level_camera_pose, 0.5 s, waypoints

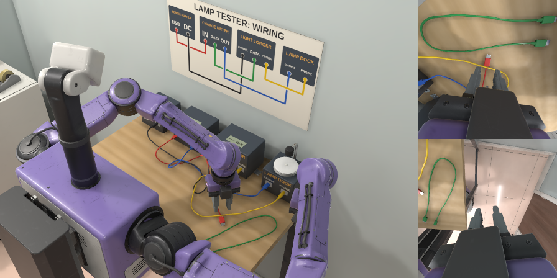R 257 947 732, 0 100 0, 93 0 -38, 26. L 39 1032 889, -1 100 -1, -98 -1 -22, 30. Base. Camera 1104, 0 65 76, 100 0 0
R564737433500600500593500462026 L510758472499600499402499478030 B500500500

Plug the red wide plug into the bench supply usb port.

R564737433500600500593500463026 L510766469500600499403500477023
